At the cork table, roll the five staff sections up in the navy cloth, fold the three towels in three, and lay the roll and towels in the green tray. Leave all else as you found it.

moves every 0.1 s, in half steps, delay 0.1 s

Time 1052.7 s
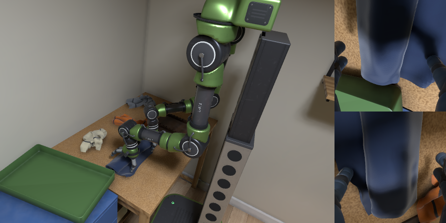C531 R491722514466592520421461548117t500436647i512570647m488570647e577642532 L466722471466592520579539452116t500564648i512431647m488430646e543642428

R548508483t500485495 L545506483t500513496
R549508484t500484494 L544506481t500513495
R551508483t500483494 L545506480t500513495
R551508483t500483493 L547506479t500513495
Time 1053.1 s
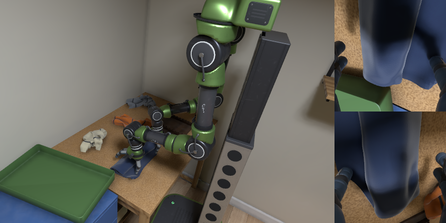C531 R498722511466592520421461548119t500434647i512570647m488570647e582642533 L472722469466592520579539452121t500568646i512431647m488430646e549641424

R551510480t500483493 L547506479
R549510481t500483493 L545506480t500511496
R549510481 L544506479
R549510481t500484493 L544506479
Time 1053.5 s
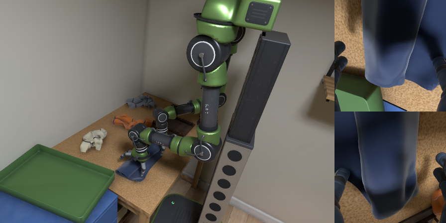C531 R505722508466592520421461548122t500431646i512570647m488570647e587642535 L479722466466592520579539452125t500572645i512431647m488430646e554640421

R548510480t500484493 L544506476
R548510480 L544506476
R549510479 L544506476t500507497
R549510479t500484493 L544506476
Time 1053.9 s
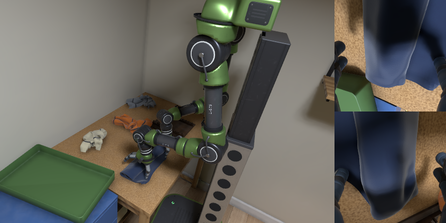C531 R511722504467592520421461548123t500429646i512570647m488570647e591642537 L485722462467592520579539452125t500573645i512431647m488430646e560639418

R549510479 L544506476
R547510479 L544508476t500506497
R545510480 L541506476
R542510480 L539506477
